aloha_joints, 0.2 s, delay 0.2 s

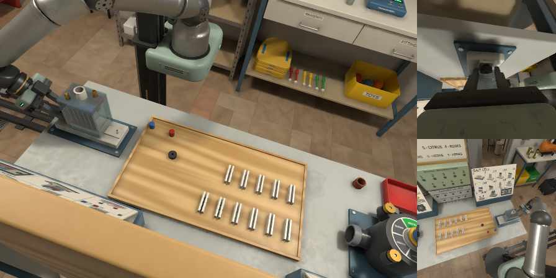R joints 114 61 -28 72 43 95 15, -226 -456 54, 66 16 -73, -24 97 0, 36. Torso joints 577. Base. Camera 296 -895 757, -7 59 -81, 95 28 13
[1.998, 1.064, -0.485, 1.257, 0.745, 1.665, 0.257, 0.32, 0.577, 0.000, 0.000, 0.000]

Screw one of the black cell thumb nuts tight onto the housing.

[1.871, 1.152, -0.452, 1.044, 0.287, 1.767, -0.250, 0.32, 0.577, 0.000, 0.000, 0.000]
